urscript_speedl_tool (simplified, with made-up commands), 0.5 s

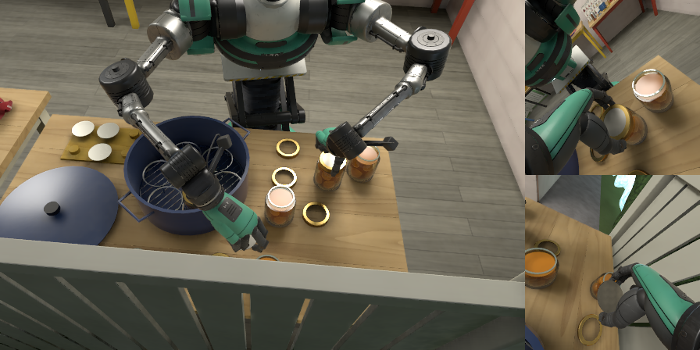R -28 699 353, 1 100 2, 87 0 -49, 59, tips 15 9 125, 24 83 126, 6 83 125, -10 41 65, -21 40 58. L 204 754 607, -1 100 1, -2 1 -100, 68, tips 14 -5 124, 23 -88 125, 6 -88 125, -10 -43 56, -22 -41 51. Base. Camera 854, 2 81 59, 100 -2 0

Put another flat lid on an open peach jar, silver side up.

right: speedl(in_tool([-0.023, 0.108, 0.018, 0.01, 0.00, 0.30]), a=5)
right: rq_move(100)
right: set_thumb([0.000, 0.000, 0.000])
right: set_index([0.000, 0.000, 0.000])
right: set_middle([0.000, 0.000, 0.000])
right: set_ring([0.000, 0.000, 0.000])
right: set_little([0.000, 0.000, 0.000])
left: speedl(in_tool([-0.002, 0.000, 0.000, 0.00, 0.00, 0.00]), a=5)
left: rq_move(116)
left: set_thumb([0.000, 0.000, 0.000])
left: set_index([0.000, 0.000, 0.000])
left: set_middle([0.000, 0.000, 0.000])
left: set_ring([0.000, 0.000, 0.000])
left: set_little([0.000, 0.000, 0.000])
set_base([0.000, 0.000, 0.000])
